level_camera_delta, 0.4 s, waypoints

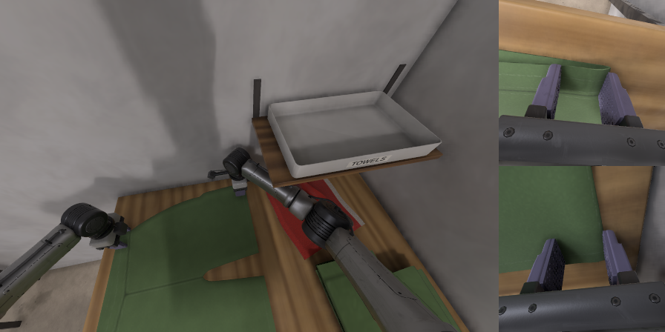R -42 647 380, 0 100 0, -19 0 98, 46. L -443 646 179, 0 100 0, -19 0 98, 46. Base. Camera 664, 0 80 61, 100 0 0

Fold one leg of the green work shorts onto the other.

R499505500501500500500 L500505500501500500500 B500500500
